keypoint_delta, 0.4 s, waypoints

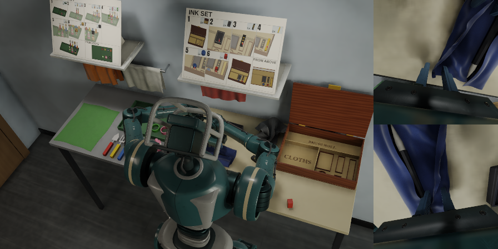R -61 1496 1129, -1 100 0, 46 0 89, 26. L -164 1499 1229, 0 100 0, -39 0 -92, 30. Base. Camera 1512, -11 75 65, 99 15 0

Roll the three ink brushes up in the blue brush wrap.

R500500500503501506496501494 L500501500503499507497499494 B500500500
